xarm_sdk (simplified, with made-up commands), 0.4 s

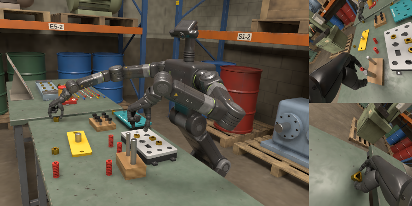R 669 -456 32, 0 0 -100, 95 -32 0, 25, tips 15 19 124, 15 74 126, 7 43 74, -10 40 66, -22 39 59. L 466 326 216, 0 0 -100, -49 87 0, 26, tips 15 -18 125, 15 -75 125, 7 -43 74, -10 -40 66, -22 -39 59. Base. Camera 903 1186 589, -49 -83 -27, -87 49 5
right.set_servo_cartesian([668.7, -455.6, 31.5, -179.8, 0.1, 71.6])
right.set_gripper_position(221)
right.move_thumb(15.1, 18.7, 124.5)
right.move_index(15.0, 74.2, 125.6)
right.move_middle(6.7, 43.2, 73.6)
right.move_ring(-10.0, 40.3, 66.0)
right.move_little(-21.7, 39.2, 59.3)
left.set_servo_cartesian([466.4, 326.0, 215.5, 179.9, 0.1, -150.4])
left.set_gripper_position(234)
left.move_thumb(15.1, -17.8, 124.6)
left.move_index(15.2, -75.3, 125.5)
left.move_middle(6.5, -43.3, 73.8)
left.move_ring(-9.8, -40.2, 66.1)
left.move_little(-21.6, -39.5, 59.4)
base.move(0.0, 0.0, 0.0)

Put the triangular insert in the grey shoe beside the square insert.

right.set_servo_cartesian([669.9, -455.5, 28.5, -179.8, 0.1, 71.6])
right.set_gripper_position(135)
right.move_thumb(15.2, 24.8, 124.5)
right.move_index(15.1, 65.2, 125.6)
right.move_middle(6.7, 43.3, 73.2)
right.move_ring(-9.6, 40.4, 65.4)
right.move_little(-21.4, 39.5, 58.8)
left.set_servo_cartesian([466.3, 325.9, 215.6, 179.9, 0.0, -150.4])
left.set_gripper_position(232)
left.move_thumb(15.0, -17.4, 124.6)
left.move_index(15.3, -74.6, 125.4)
left.move_middle(6.6, -43.3, 73.9)
left.move_ring(-9.8, -40.0, 65.4)
left.move_little(-21.4, -39.3, 58.8)
base.move(0.0, -0.2, 0.0)
